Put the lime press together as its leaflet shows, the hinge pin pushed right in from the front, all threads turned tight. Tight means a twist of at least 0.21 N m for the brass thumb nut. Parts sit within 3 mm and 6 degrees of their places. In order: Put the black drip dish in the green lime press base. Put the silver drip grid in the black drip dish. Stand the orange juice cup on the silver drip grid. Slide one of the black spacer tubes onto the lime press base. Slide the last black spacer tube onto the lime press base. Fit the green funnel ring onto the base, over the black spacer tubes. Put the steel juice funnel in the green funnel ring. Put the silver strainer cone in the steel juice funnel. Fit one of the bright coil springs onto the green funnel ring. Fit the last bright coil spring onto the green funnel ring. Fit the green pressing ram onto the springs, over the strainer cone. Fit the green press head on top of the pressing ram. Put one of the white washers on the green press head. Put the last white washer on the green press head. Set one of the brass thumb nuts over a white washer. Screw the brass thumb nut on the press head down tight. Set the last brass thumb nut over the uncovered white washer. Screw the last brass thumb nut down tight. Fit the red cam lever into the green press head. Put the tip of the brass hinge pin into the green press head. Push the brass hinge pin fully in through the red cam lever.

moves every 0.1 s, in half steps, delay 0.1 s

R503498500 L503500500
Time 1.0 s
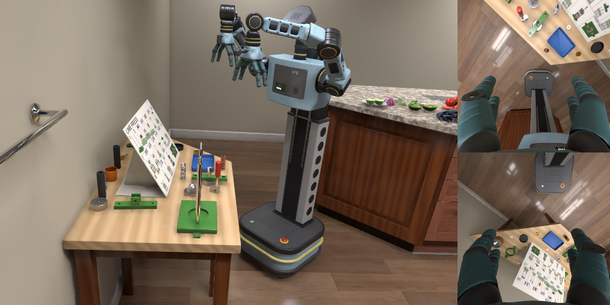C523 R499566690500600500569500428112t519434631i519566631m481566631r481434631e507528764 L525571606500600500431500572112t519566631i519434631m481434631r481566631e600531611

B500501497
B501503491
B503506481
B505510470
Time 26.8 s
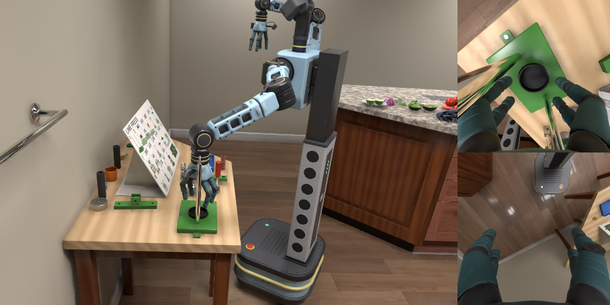C523 R544554746500600500453500412112t519434631i519566631m481566631r481434631e617515762 L483651513499600500414500552065t519540631i519460631m481460631r481540631e547568544

L501370501
L503370500
L504372502
L503370503e510470502
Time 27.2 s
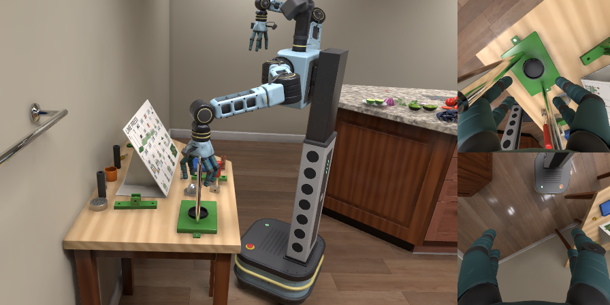C523 R544554746500600500453500412112t519434631i519566631m481566631r481434631e617514763 L483631513499600499414500552065t519540631i519460631m481460631r481540631e552563544

L503370503e504474502
L501372501e500476503
L501374504e493478501
L502386514
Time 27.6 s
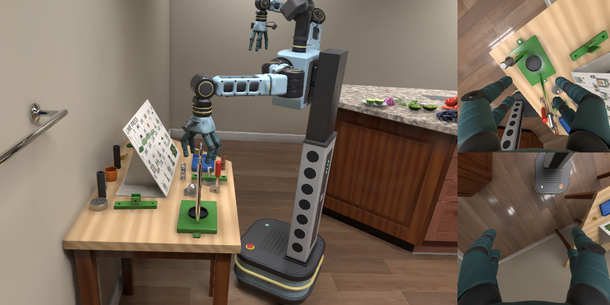C523 R544554746500600500453500412112t519434631i519566631m481566631r481434631e617515762 L483612513499600499414500552065t519540631i519460631m481460631r481540631e554558544

L506396530
L509404554e514466506
L513412573e522456509
L510436564
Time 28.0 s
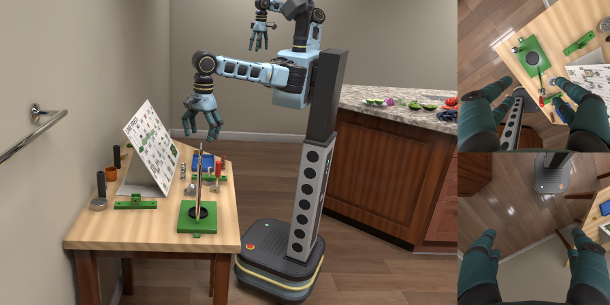C523 R544554746500600500453500412112t519434631i519566631m481566631r481434631e617514762 L484595518499600499414500552065t519540631i519460631m481460631r481540631e555555544

L507464543
hold
L503496506
hold
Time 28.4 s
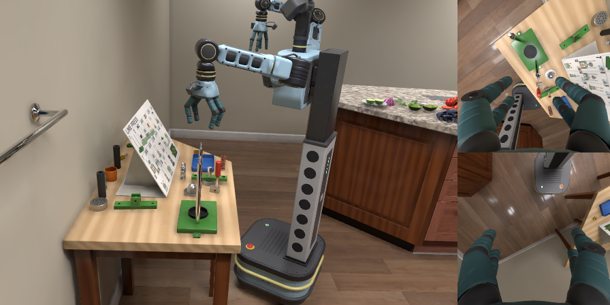C523 R544554747500600500453500412112t519434631i519566631m481566631r481434631e617515762 L485589524500600499414500552065t519540631i519460631m481460631r481540631e557550545

hold
B499501500
B494505501
B484514503
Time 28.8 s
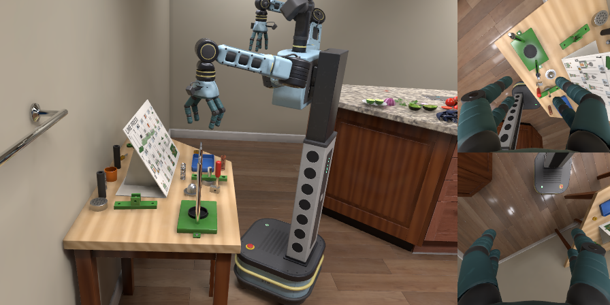C523 R544554746500600500453500412112t519434631i519566631m481566631r481434631e617515762 L485589524500600500414500552065t519540631i519460631m481460631r481540631e557550545

B473524506
B463533508
B457539510
B453541510
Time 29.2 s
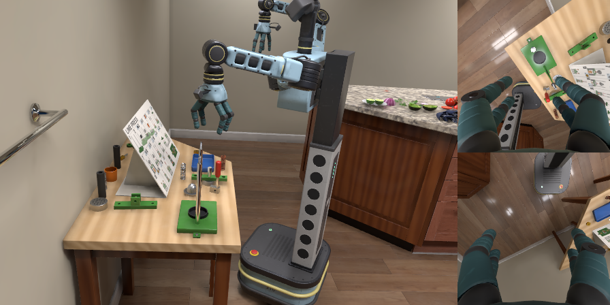C523 R548554731500600500454500411112t519434631i519566631m481566631r481434631e621515751 L493589508500600499414500550065t519540631i519460631m481460631r481540631e564550533

B454540510
B458537509
B465531508
B475523505
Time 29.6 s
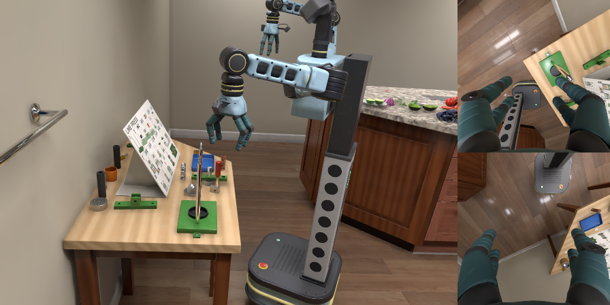C523 R555553706500600500457500410112t519434631i519566631m481566631r481434631e626515728 L506590481500600500412500548065t519540631i519460631m481460631r481540631e575550509

B487512503
B497507501
B503511499
B508522497
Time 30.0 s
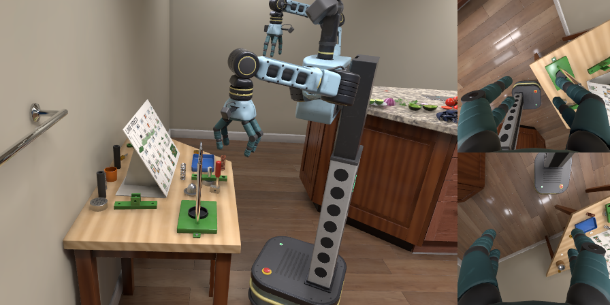C523 R557553699499600500458500409112t519434631i519566631m481566631r481434631e629515720 L509589474500600500412500547065t519540631i519460631m481460631r481540631e580550499

B511534495
B514544495
B516552494
B518557493
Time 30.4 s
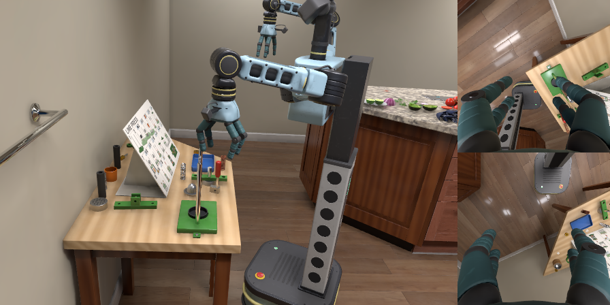C523 R547554689500600500456500410112t519434631i519566631m481566631r481434631e621514710 L497589465500600500412500548065t519540631i519460631m481460631r481540631e569550490

B519560492
B519560492
B518559493
B517554494
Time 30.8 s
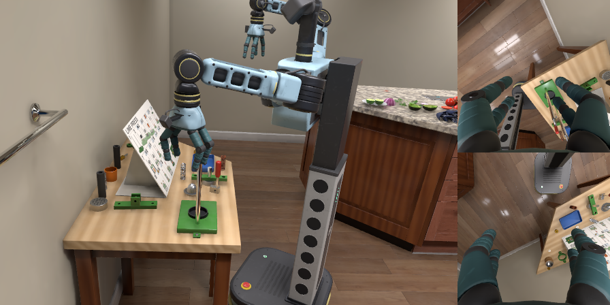C523 R531554671500600500454500411112t519434631i519566631m481566631r481434631e606515691 L476589448500600500414500550065t519540631i519460631m481460631r481540631e550550473

B515548494
B512539495
B509529496
B505516498
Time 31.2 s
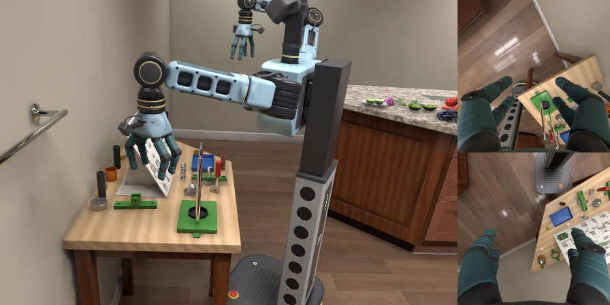C523 R518554657500600500453500412112t519434631i519566631m481566631r481434631e593515676 L460590435500600500414500552065t519540631i519460631m481460631r481540631e534550458

hold
hold
hold
hold
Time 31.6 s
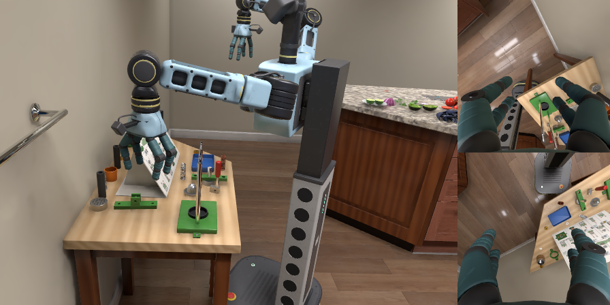C523 R518554657500600500453500412112t519434631i519566631m481566631r481434631e591515673 L459589435500600500414500552065t519540631i519460631m481460631r481540631e531550455

hold
hold
hold
hold
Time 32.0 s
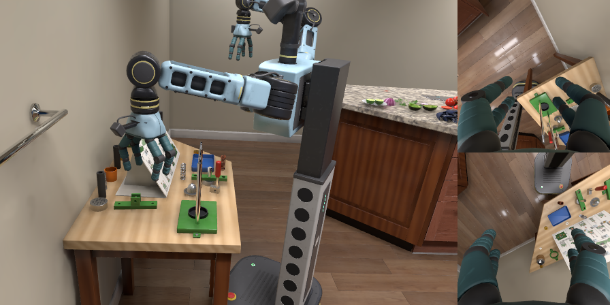C523 R517554656500600500453500412112t519434631i519566631m481566631r481434631e590515672 L458590434500600500414500552065t519540631i519460631m481460631r481540631e530550455

L489518524500490500500t500499500i500501500m500501500r500499500
L471540546500478500500t500495500i500507500m500507500r500493500
L452566569501466499500t500499500i500502500m500502500r500498500
L443578583503458500500t500500501m500500501
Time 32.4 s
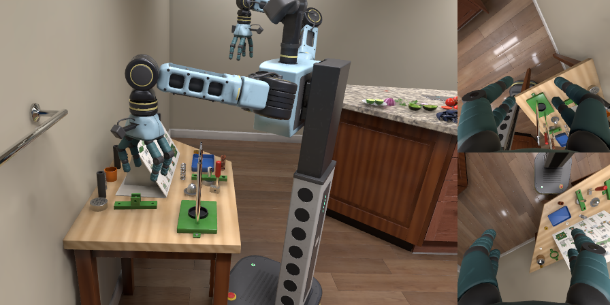C523 R517554656500600500453500412112t519434631i519566631m481566631r481434631e590515672 L456593438500600500411500546059t519538631i519463631m481463631r481537631e529550455

L437586591503454500500m500498500r500502500
L438588595503452500500
L437588597503452500500m500499500e441520498
L437588597504452502500
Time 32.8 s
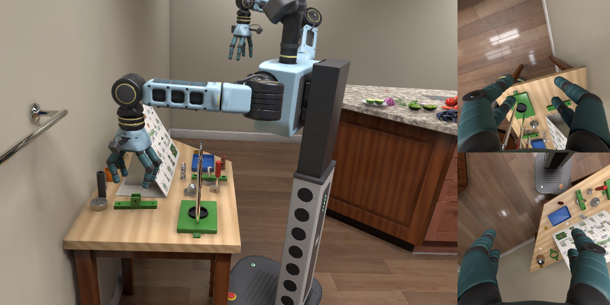C523 R517554656500600500453500412112t519434631i519566631m481566631r481434631e590515672 L446606451501600501403501524061t519539631i519462631m481462631r481538631e523552455

L435586598504452502500
L434584599503452503500
L431578602503452503500
L429572606503452503500
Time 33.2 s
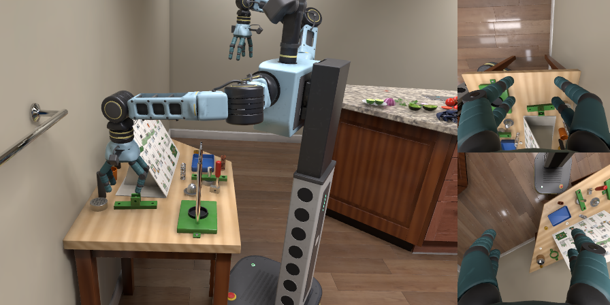C523 R517554656500600500453500412112t519434631i519566631m481566631r481434631e590514672 L435620467500600503400500498061t519539631i519462631m481461631r481538631e512555455

L426562609503452503500
L425556613503450503500
L422546616503450503500
L420538617503450503500
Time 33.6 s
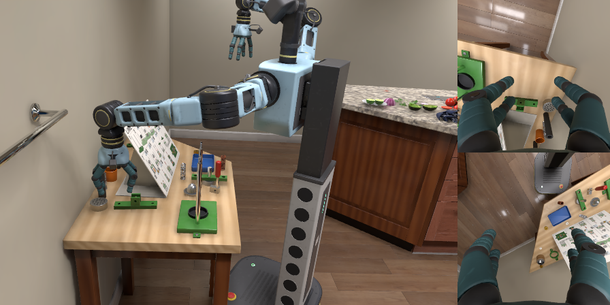C523 R517554656500600500453500412112t519434631i519566631m481566631r481434631e590514672 L423630483499600504404500472061t519539631i519462631m481461631r481538631e498559458

L420528620503452503500
L420524620503452503500
L420524620503452503500
L420530617501452504500
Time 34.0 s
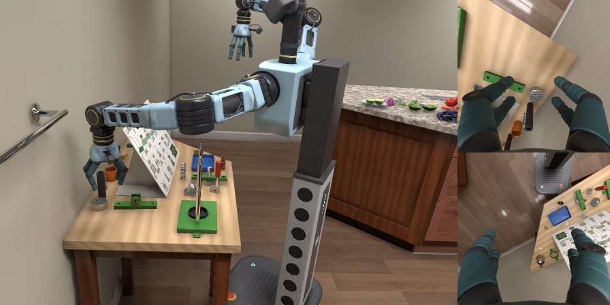C523 R517554656500600500453500412112t519434631i519566631m481566631r481434631e590514672 L411635502498600505415501448061t519539631i519462631m481461631r481538631e483566466

L428542608501454504500e420536585
L437554594501458504500e436536581
L452566572501460504500e450532570
L467576550501466504500
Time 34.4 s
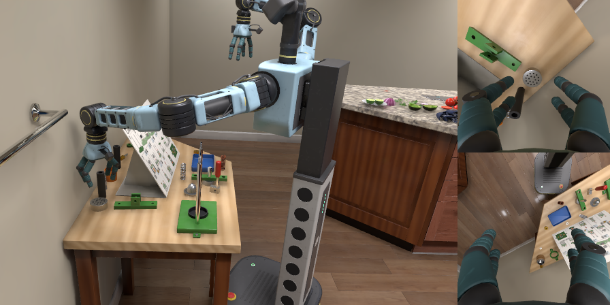C523 R517554657500600500453500412112t519434631i519566631m481566631r481434631e591515672 L399642518496600505430501429061t519539631i519462631m481461631r481538631e470573479

L480576529501474504500
L491570514500484503500
L497550506500490503500
L500534500
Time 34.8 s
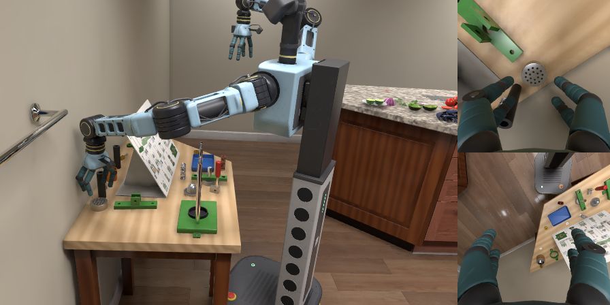C523 R517554656500600500453500412112t519434631i519566631m481566631r481434631e591515672 L396654523494600505440501420061t519539631i519462631m481461631r481538631e465578487

hold
L501508499
hold
hold
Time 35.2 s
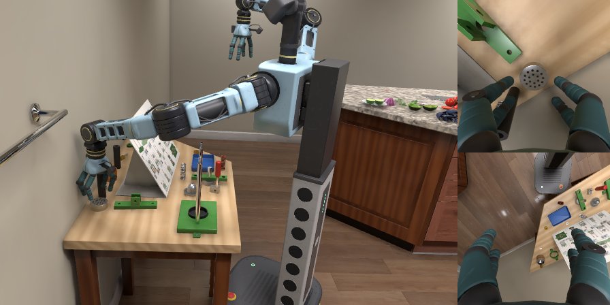C523 R517554656500600500453500412112t519434631i519566631m481566631r481434631e591515672 L396657523494600505441500419061t519539631i519462631m481461631r481538631e465579488

hold
hold
L503520500
L504542499500502500500
L504558499
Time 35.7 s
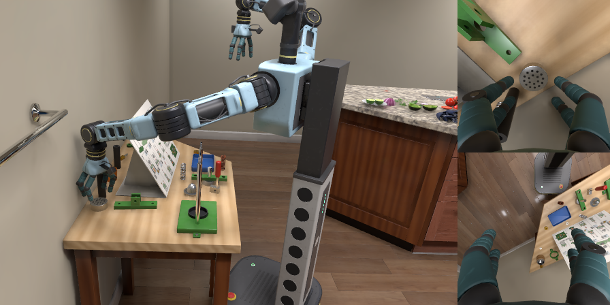C523 R517554656500600500453500412112t519434631i519566631m481566631r481434631e591515672 L396659523494600505441500419061t519539631i519462631m481461631r481538631e465580488

L503556500
L503540500
hold
hold
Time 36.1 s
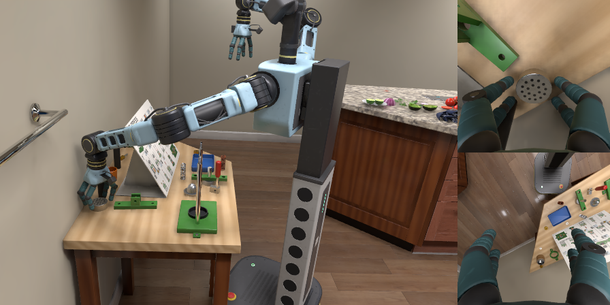C523 R517554656500600500453500412112t519434631i519566631m481566631r481434631e591515672 L396667523494600505441500419061t519539631i519462631m481461631r481538631e464583491

Lt500494499i500506500m500506500r500494500
Lt500488499i500512500m500512500r500488500
Lt500488500i500512500m500512500r500488500
Lt500498500i500503500m500503500r500497500
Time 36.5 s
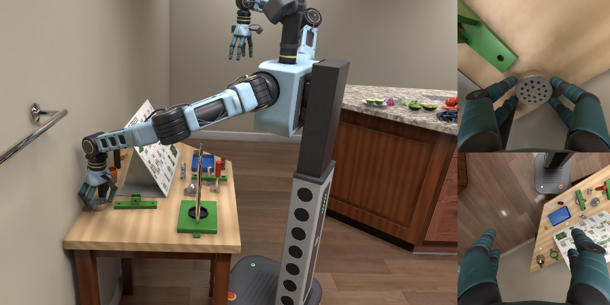C523 R517554656500600500453500412112t519434631i519566631m481566631r481434631e591515672 L396668523494600505441500419046t519531631i519469631m481468631r481531631e464584492

Lt500497500i500508499m500507499r500493499
Lt500492498i500514497m500513497r500487497
Lt500490497i500517496m500516496r500484496
Li500515496m500514496
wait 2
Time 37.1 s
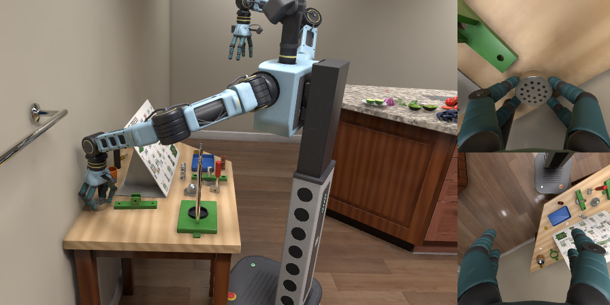C523 R517554656500600500453500412112t519434631i519566631m481566631r481434631e591515672 L396668523494600505441500419043t519529630i519471631m481471631r481530631e464584492

R526506517 L509476498
R552512536 L514454495
R581518556 L532430490
R595522565 L547420486
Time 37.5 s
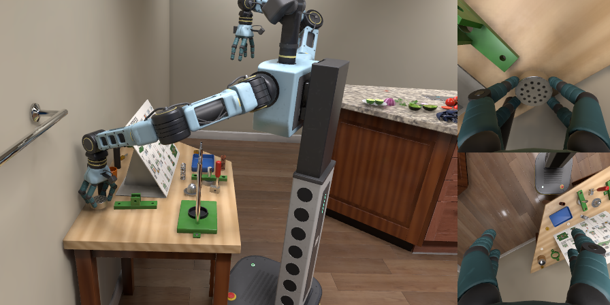C523 R521555659500600500453500412112t519434631i519566631m481566631r481434631e593517674 L397664523494600505441500419042t519529630i519471631m481471631r481530631e465582490

R576518553 L565416479
L578418472
L585424468
L586432467
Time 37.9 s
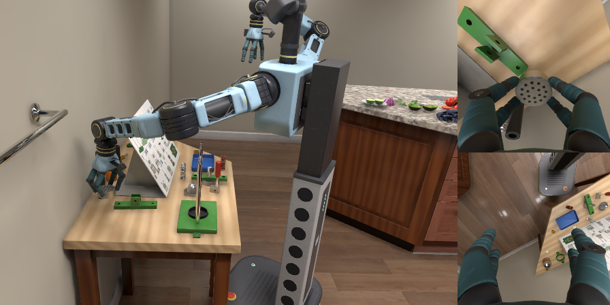C523 R531557667499600499453499412112t519434631i519566631m481566631r481434631e603528679 L406651520493600504441499419042t519529630i519471631m481471631r481530631e471576479

L566450474
hold
hold
hold
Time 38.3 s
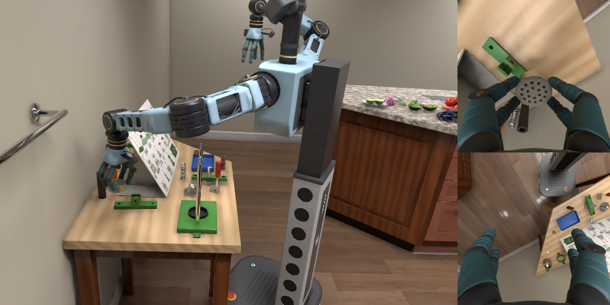C523 R532557667500600500453500412112t519434631i519566631m481566631r481434631e603528679 L416644516493600505441499419042t519529630i519471631m481471631r481530631e479570469

hold
hold
R504500499
hold
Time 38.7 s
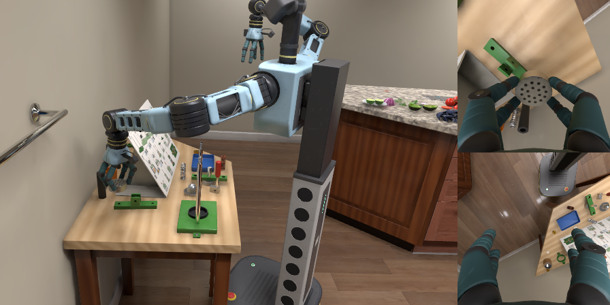C523 R531557667500600500453500412112t519434631i519566631m481566631r481434631e603528679 L416644516494600505441500419042t519529630i519471631m481471631r481530631e479569469

R506500500
R508500500 L501498499
hold
hold
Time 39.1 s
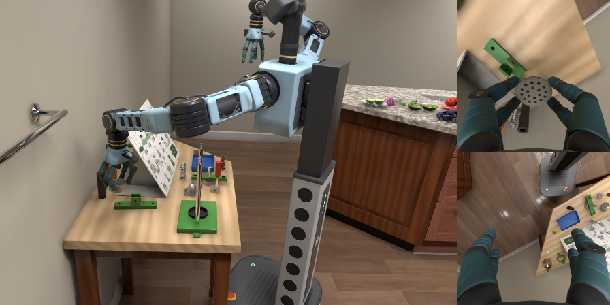C523 R532557667500600500453500412112t519434631i519566631m481566631r481434631e603528679 L416644516494600505441500420042t519529630i519471631m481471631r481530631e479569469

hold
R503498500
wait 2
R503498500 L503496500
R503488500e497490506 L503486500e500486500
R503472500e497474506 L503470500e500468500
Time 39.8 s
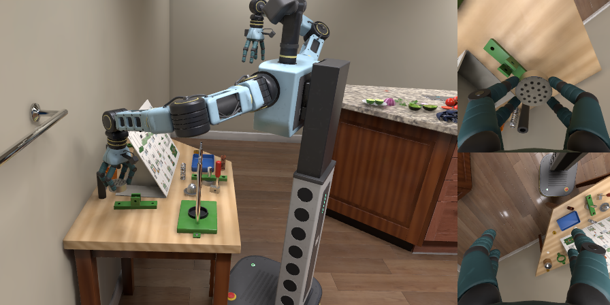C523 R532557667500600500453500412112t519434631i519566631m481566631r481434631e603528679 L416644515494600505441500419042t519529630i519471631m481471631r481530631e479569469

R503452500e497454503 L503450500e500450500
R503436500e497440497 L503434500e500442500
R503432500e497436497 L501430499e501440499
R504432499e497436497 L501432499e500440500
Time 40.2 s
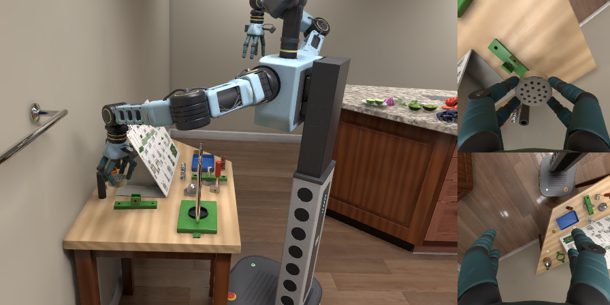C523 R532551667500600500453500412112t519434631i519566631m481566631r481434631e603523680 L416638516494600505441500419042t519529630i519471631m481471631r481530631e480563469

R504436499e499438499 L501436499e500442500
R503440500e499440499 L503440500e499442501
R503442500e497442500 L503442500e500444500
R503444500e499442501 L503442500e499444501
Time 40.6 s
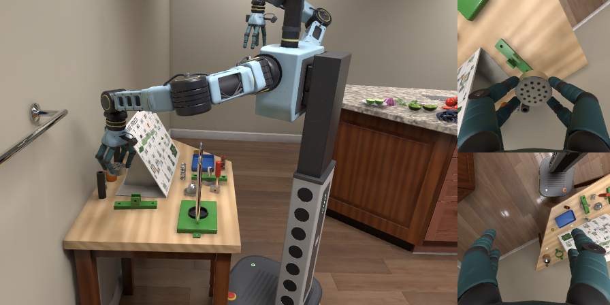C523 R532541667500600500453500412112t519434631i519566631m481566631r481434631e603513679 L416627515494600505441500419042t519529630i519471631m481471631r481530631e480554469

R503452500e500446503 L503448500e497444503
R503466500e501458504 L503464500e497454503
Re500476503
hold
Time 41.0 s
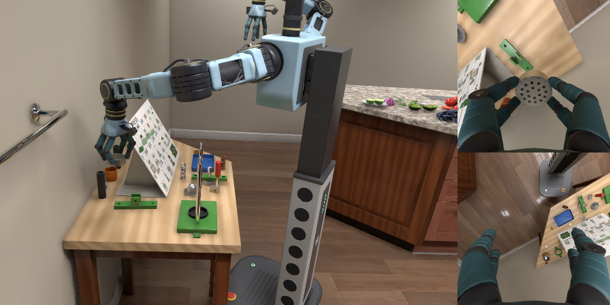C523 R532533667500600500453500412112t519434631i519566631m481566631r481434631e603505680 L416619515494600505441500419042t519529630i519471631m481471631r481530631e480545469

hold
hold
B499500504
B498500514
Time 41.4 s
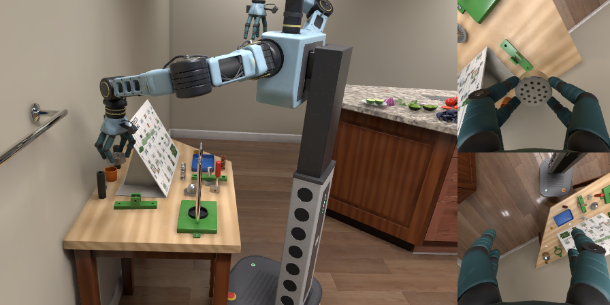C523 R532532667500600500453500412112t519434631i519566631m481566631r481434631e603504680 L416619515494600505441500419042t519529630i519471631m481471631r481530631e479544469

B495501528
B493502541
B490502553
B488502564
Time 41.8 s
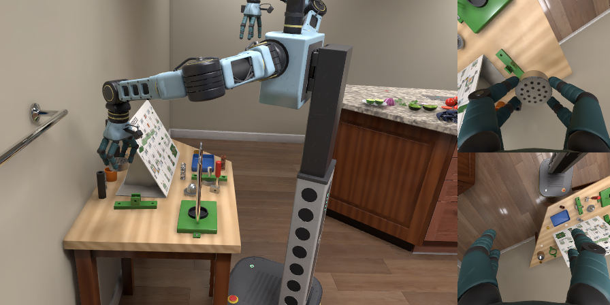C523 R525533663500600500461500408112t519434631i519566631m481566631r481434631e597504681 L423619501493600504448500415042t519529630i519471631m481471631r481530631e488544462

B487502572
B486502577
B486502580
B486502580
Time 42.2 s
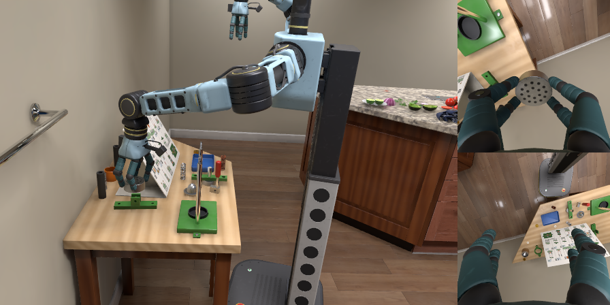C523 R511532649500600500481500402112t519434631i519566631m481566631r481434631e578504682 L444619470493600503467500406042t519529630i519471631m481471631r481530631e514544446

B487502576
B487502570
B489502562
B491501551
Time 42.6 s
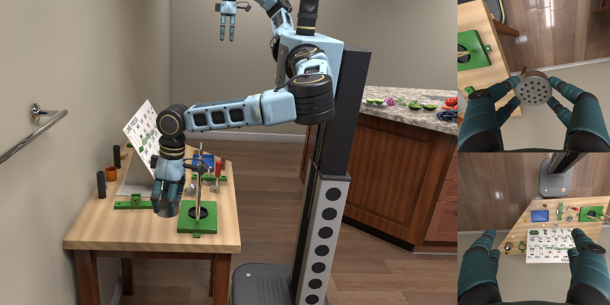C523 R499532632500600500502500400112t519434631i519566631m481566631r481434631e557504678 L471619443492600501487500401042t519529630i519471631m481471631r481530631e546544434

B493501539
B495501525
B498501512
B501499508
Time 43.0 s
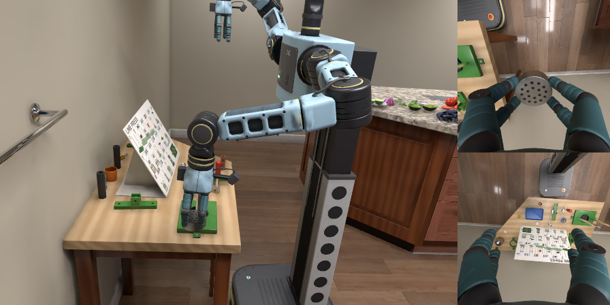C523 R495532623500600500512500401112t519434631i519566631m481566631r481434631e546504675 L486619432492600500497500400042t519529630i519471631m481471631r481530631e564544431

Lt500492499i501516496m501513497r501485496 B504497517
B507495531
B510493543
B512492554
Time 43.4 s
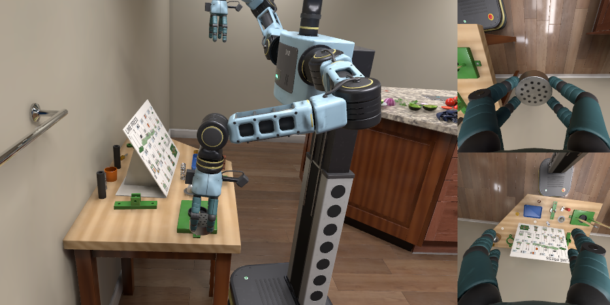C523 R489532619500600500518500402112t519434631i519566631m481566631r481434631e539504674 L492619428492600500504500400043t519529630i519471631m481471631r481530631e569544431

B514491564
B515490572
B517489577
B518488580
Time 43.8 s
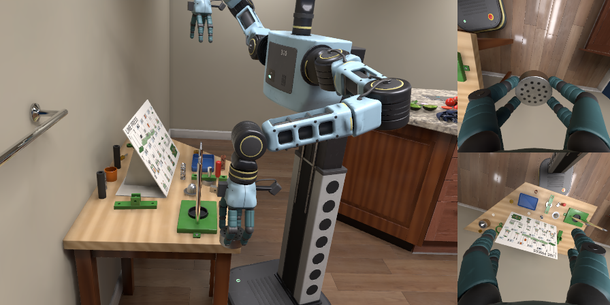C523 R473532604500600500536500407112t519434631i519566631m481566631r481434631e514504667 L512619417492600498522500402043t519529630i519471631m481471631r481530631e586544434

B518488581
B517489580
B516489576
B515490569
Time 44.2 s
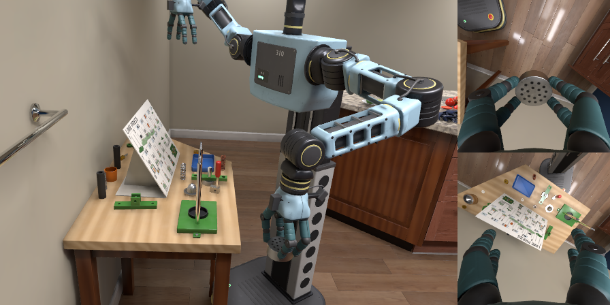C523 R458532582500600500556500417112t519434631i519566631m481566631r481434631e483504653 L538619409493600497544500410043t519529630i519471631m481471631r481530631e606544442

B513491561
B511493551
B509494540
B506496527
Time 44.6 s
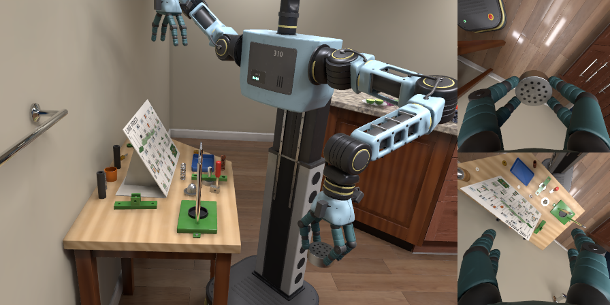C523 R450532564500600500569500428112t519434631i519566631m481566631r481434631e462504637 L558619406493600496558500418042t519529630i519471631m481471631r481530631e621544452

Li501516496m501513497r501485496 B503498514
Li501516496m501513497r501485496
Li501516496m501513497r501485496
Li501516496m501513497r501485496
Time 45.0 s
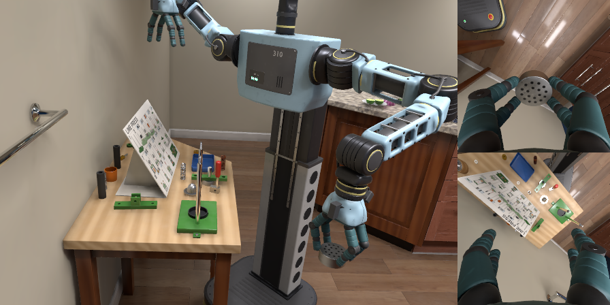C523 R449532560500600500572500430112t519434631i519566631m481566631r481434631e457504632 L563619406494600495561500421042t519529630i519471631m481471631r481530630e625544455

Li501516496m501513497r501485496
Li501516496m501513497r501485496
Li501516496m501513497r501485496
Lt499492499i501516496m501513497r501485497
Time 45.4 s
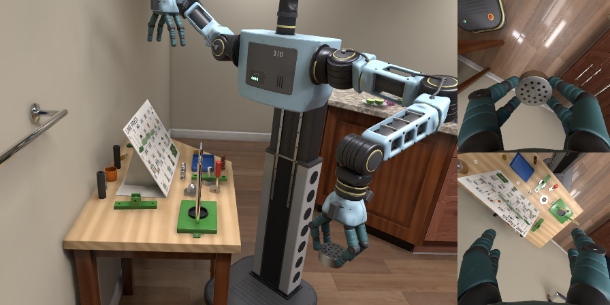C523 R449532560500600500572500430112t519434631i519566631m481566631r481434631e457504632 L563619406494600495561500421042t519529630i519471631m481471631r481530630e625544454

Li501516496m501513497r501485497
Li501516496m501513497r501485496
Li501515496m501513497r501485496
Li501515496m501513497r501485496
Li501515496m501513497r501485496
Li501515496m501513497r501485496
L495496510500504500500i501515496m501513497r501485496
L477490534500514500500i501515496m501513497r501485496
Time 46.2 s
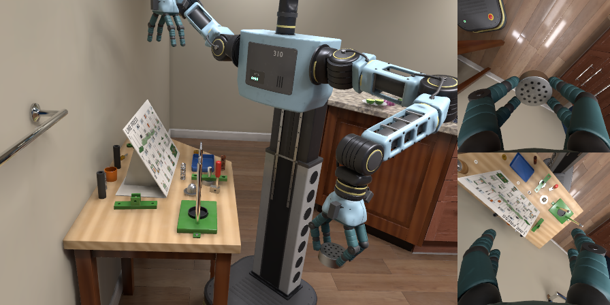C523 R449532560500600500572500430112t519434631i519566631m481566631r481434631e457504632 L563619406494600495561500421043t518529631i519471631m481471631r481530630e625544454

L456480562500524500500i501515496m501513497r501485497
L436472589501536499500i501515496m501513497r501485497
L422468607501544499500i501515496m501513497r501485496
L416466616501548499500i501515496m501513497r501485496
